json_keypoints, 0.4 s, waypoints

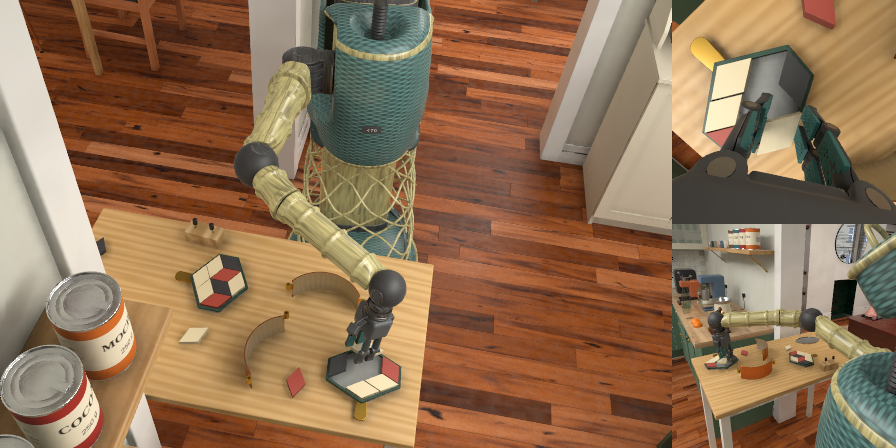R 951 -44 949, 9 -19 -98, -91 -41 0, 41. Camera 1868 -181 2456, -66 4 -75, -1 100 5
{"arm": {"points": [939.8, -21.4, 1066.6, 978.4, -31.9, 949.4, 923.0, -57.1, 949.2]}}

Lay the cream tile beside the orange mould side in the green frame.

{"arm": {"points": [940.9, -21.0, 1062.5, 975.1, -33.5, 945.3, 928.6, -54.5, 945.1]}}
